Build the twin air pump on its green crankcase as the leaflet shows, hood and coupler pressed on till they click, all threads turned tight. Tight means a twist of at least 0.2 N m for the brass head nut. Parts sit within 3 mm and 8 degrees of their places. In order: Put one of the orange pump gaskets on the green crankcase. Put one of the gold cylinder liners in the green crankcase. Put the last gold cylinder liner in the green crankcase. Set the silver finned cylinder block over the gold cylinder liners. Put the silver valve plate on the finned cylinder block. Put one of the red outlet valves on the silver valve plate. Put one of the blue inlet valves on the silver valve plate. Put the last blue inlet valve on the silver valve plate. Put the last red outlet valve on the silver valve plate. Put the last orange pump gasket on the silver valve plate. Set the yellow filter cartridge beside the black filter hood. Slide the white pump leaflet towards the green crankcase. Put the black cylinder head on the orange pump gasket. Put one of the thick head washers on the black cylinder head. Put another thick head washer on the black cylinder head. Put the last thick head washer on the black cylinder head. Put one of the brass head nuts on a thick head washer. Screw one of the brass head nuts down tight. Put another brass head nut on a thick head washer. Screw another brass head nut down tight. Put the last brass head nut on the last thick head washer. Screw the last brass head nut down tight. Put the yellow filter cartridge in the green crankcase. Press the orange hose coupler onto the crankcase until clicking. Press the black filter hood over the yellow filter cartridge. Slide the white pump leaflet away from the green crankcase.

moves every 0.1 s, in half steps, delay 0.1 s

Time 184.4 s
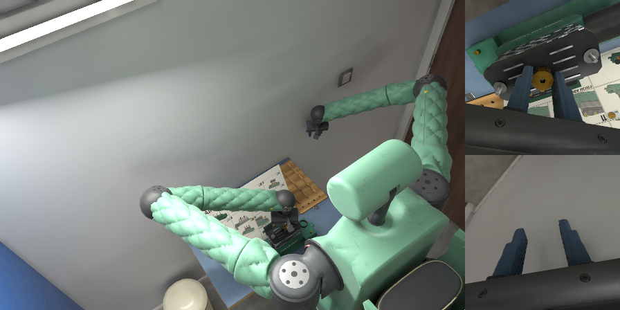C550 R576882596499596527400500496041e673760533 L523873455500600500401500514025e414764425

L498498496502610501500
L498498496502610501500e535432541
L499498494502610501500
L499498494502610501500e544432542
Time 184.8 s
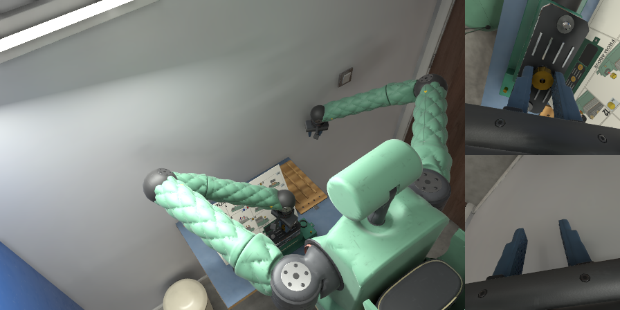C550 R576881596499596527400500496041e673760534 L523873455500600500441500581025e420750433

L499498494502608501500
L499498494502610501500e554436541
L499498494502612501500
L501498496502610501500e563434542
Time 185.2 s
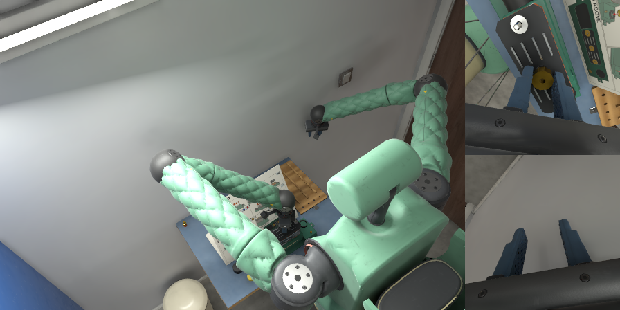C550 R576881597499596527400500496041e673760533 L523873455500600500517500599025e429736441

L501498496502610501500
L501498496502610501500e577432542
L501498496500610500500
L501498496500612500500e591434540
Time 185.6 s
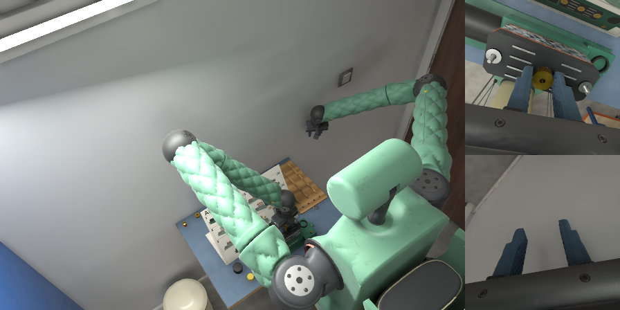C550 R576881596499596527400500496041e673760534 L523873455500600500582500557025e442723449

L499498494500608500500e568456529
L499498494500610500500e538478516
L499498494501608498500e513496506
L499498494501610498500e505498503
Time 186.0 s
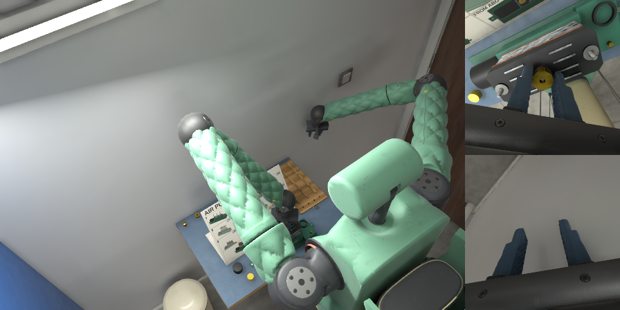C550 R576881597499596527400500496041e673760534 L523873455500600500598500480025e454713454

L499498494500610500500e507502504
L501498496500602500500e505502503
L501498496500566500500
L501498496500524500510
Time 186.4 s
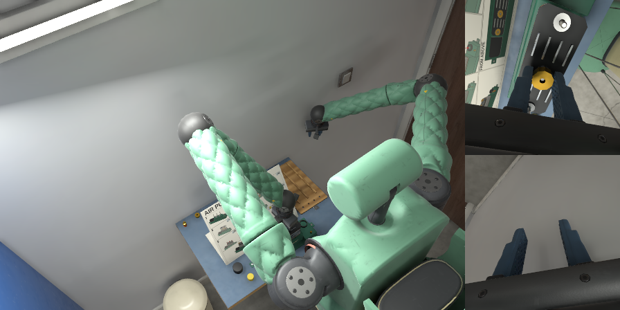C550 R576881596499596527400500496041e673760534 L523873455500600500555500417025e454713454

L501498496500504500507
hold
hold
hold
